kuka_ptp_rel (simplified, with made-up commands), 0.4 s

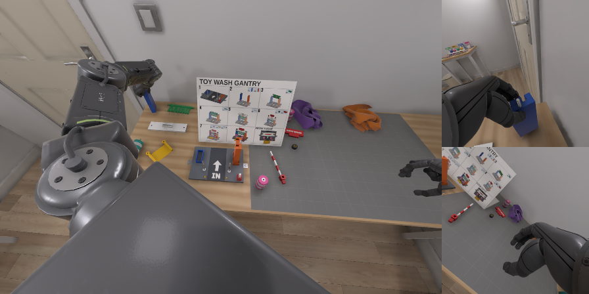R joints 86 74 -84 112 88 -56 3, 505 -280 258, 0 0 -100, 82 57 0, 34, tips 13 16 104, 20 62 105, 5 62 105, -8 34 55, -18 33 50. L joints 85 68 -121 45 67 -63 138, 425 767 128, 30 30 -90, 70 -71 0, 17, tips 13 -23 104, 19 -53 105, 5 -53 105, -8 -33 53, -18 -33 47. Torso joints 746. Base. Head 36 56. Camera 111 42 624, 45 32 -83, 58 -81 0

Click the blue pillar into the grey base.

R: PTP_REL {A1 0.00, A2 -0.06, A3 -0.01, A4 -0.06, A5 0.00, A6 -0.01, A7 0.00}
L: PTP_REL {A1 4.51, A2 2.33, A3 1.17, A4 3.13, A5 -2.87, A6 -3.84, A7 -1.62}
L: GRIP(2.1)
L: SET_ring({ring_x 0.0, ring_y 0.1, ring_z -1.1})
L: SET_little({little_x 0.9, little_y 0.0, little_z -1.0})
